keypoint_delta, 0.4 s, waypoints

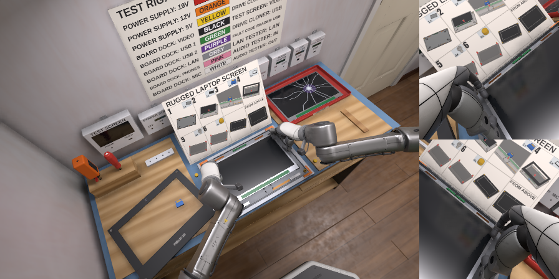R 203 903 524, -14 99 3, -63 -11 77, 23, tips 16 25 122, 16 82 123, 6 47 80, -11 43 72. L -65 902 382, 6 99 14, 27 11 -96, 23, tips 16 -25 122, 17 -81 124, 7 -47 80, -11 -44 71. Base. Camera 1726, -9 85 53, 99 10 0

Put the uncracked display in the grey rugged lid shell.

R502494499503499494498499502t499496499i500497501m500500500r500500500 L499492499503500496500499504t500503500i500501500m500500500r500500500 B500500500
